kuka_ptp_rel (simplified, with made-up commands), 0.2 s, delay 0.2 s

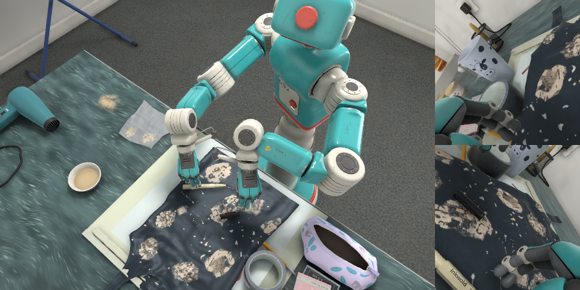R joints 84 -5 -43 49 63 -76 -17, 460 81 50, -11 10 -99, 51 86 4, 21, tips 10 15 82, 16 47 83, 4 46 82, -6 27 44, -14 26 39. L joints 105 47 -81 107 54 -116 115, 416 204 97, 16 2 -99, -41 -91 -9, 23, tips 10 -15 82, 16 -48 83, 4 -47 82, -7 -26 43, -14 -26 39. Torso joints 184. Camera 619 425 804, -29 -45 -84, -84 54 0

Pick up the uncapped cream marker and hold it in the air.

R: PTP_REL {A1 0.90, A2 0.80, A3 -4.31, A4 -0.80, A5 3.61, A6 2.45, A7 0.17}
R: GRIP(21.7)
L: PTP_REL {A1 0.06, A2 -0.02, A3 0.03, A4 -0.01, A5 0.03, A6 -0.05, A7 -0.02}
L: GRIP(22.8)
